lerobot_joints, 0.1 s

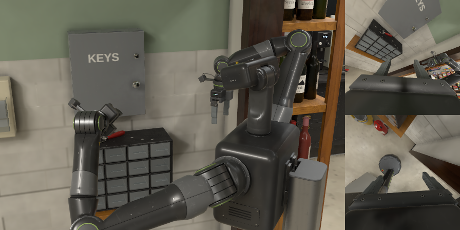R joints 13 146 129 -35 70 -155, 311 -320 1390, 0 0 -100, 0 -100 0, 110. L joints 55 52 116 -75 75 45, 490 159 1492, 32 -90 -31, -54 -44 72, 63. Torso joints 893. Camera -298 1191 1962, 45 -83 -33, -88 -48 0
{"right_j1.pos": 13.5, "right_j2.pos": 146.4, "right_j3.pos": 129.5, "right_j4.pos": -34.7, "right_j5.pos": 69.7, "right_j6.pos": -154.8, "right_grip.pos": 100, "left_j1.pos": 54.7, "left_j2.pos": 51.8, "left_j3.pos": 115.6, "left_j4.pos": -75.1, "left_j5.pos": 75.4, "left_j6.pos": 45.0, "left_grip.pos": 57, "t1.pos": 892.9}

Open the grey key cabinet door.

{"right_j1.pos": 13.5, "right_j2.pos": 146.3, "right_j3.pos": 129.5, "right_j4.pos": -34.7, "right_j5.pos": 69.7, "right_j6.pos": -154.8, "right_grip.pos": 100, "left_j1.pos": 58.7, "left_j2.pos": 38.6, "left_j3.pos": 113.8, "left_j4.pos": -85.5, "left_j5.pos": 79.9, "left_j6.pos": 51.7, "left_grip.pos": 57, "t1.pos": 893.0}
